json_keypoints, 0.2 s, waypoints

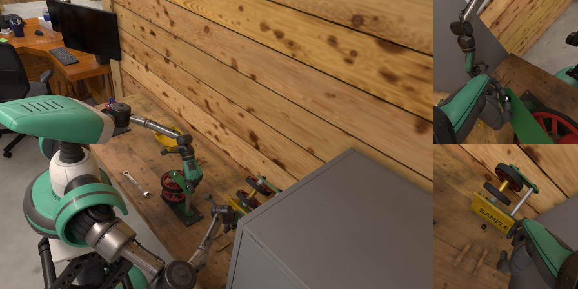R 543 -220 121, -2 1 -100, 98 18 -2, 17, tips 17 25 107, 17 69 108, 6 44 74, -10 40 66, -21 39 60. L 453 22 175, 0 0 -100, 7 100 0, 5, tips 19 -33 107, 18 -61 108, 6 -45 63, -10 -43 56, -22 -42 50. Base. Camera 6 -877 1218, 42 67 -62, 87 -49 7
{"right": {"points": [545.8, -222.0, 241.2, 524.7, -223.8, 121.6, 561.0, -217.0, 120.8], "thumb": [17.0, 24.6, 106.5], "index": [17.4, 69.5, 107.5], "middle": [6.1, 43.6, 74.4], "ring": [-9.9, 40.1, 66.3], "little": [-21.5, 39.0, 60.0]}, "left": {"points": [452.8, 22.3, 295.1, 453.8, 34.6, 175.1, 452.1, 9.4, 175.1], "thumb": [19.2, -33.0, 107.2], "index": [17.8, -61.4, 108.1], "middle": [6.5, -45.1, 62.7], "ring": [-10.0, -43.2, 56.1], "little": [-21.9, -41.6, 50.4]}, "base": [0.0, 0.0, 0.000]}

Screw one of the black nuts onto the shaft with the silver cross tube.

{"right": {"points": [544.9, -221.5, 241.8, 523.8, -223.5, 122.2, 560.3, -216.6, 121.5], "thumb": [17.0, 24.4, 106.6], "index": [17.4, 69.6, 107.6], "middle": [6.8, 43.6, 74.1], "ring": [-10.0, 40.1, 65.6], "little": [-21.3, 39.1, 60.1]}, "left": {"points": [449.9, 22.3, 293.7, 451.7, 33.8, 173.9, 446.4, 14.5, 173.6], "thumb": [18.2, -56.0, 90.1], "index": [22.8, -37.4, 90.1], "ring": [-10.2, -42.6, 55.9], "little": [-21.6, -41.6, 50.3]}}
